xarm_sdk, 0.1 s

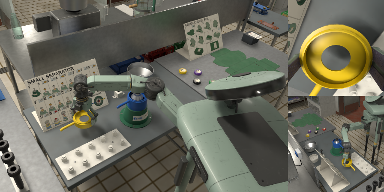R 619 504 91, 0 1 -100, -61 -79 -1, 114. Base. Camera -403 522 1130, 72 -25 -65, -26 -96 8
arm.set_servo_cartesian([619.3, 504.2, 90.6, -179.6, 0.1, -37.9])
arm.set_gripper_position(810)
base.move(0.0, 0.0, 0.0)

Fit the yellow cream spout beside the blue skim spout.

arm.set_servo_cartesian([623.7, 476.8, 138.2, -179.9, 0.1, -22.0])
arm.set_gripper_position(765)
base.move(-0.1, 0.0, 0.0)
